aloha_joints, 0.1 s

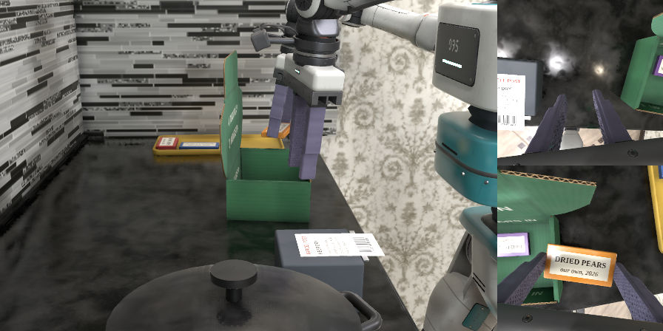R joints 111 54 -102 117 -88 88 -100, 441 -244 992, 18 -7 -98, -30 -95 1, 103. L joints 133 40 -125 110 -62 70 -109, 435 170 1022, 7 -10 -99, 25 -96 11, 40. Torso joints 354. Base. Camera 539 1078 1291, -2 -96 -28, -100 2 0
[2.322, 0.705, -2.180, 1.921, -1.077, 1.218, -1.898, 0.32, 1.936, 0.945, -1.777, 2.043, -1.529, 1.534, -1.754, 0.81, 0.354, 0.000, 0.000, 0.000]

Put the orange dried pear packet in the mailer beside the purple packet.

[2.322, 0.706, -2.180, 1.922, -1.077, 1.217, -1.898, 0.32, 1.899, 0.768, -1.740, 2.030, -1.510, 1.492, -1.761, 0.79, 0.354, 0.000, 0.000, 0.000]
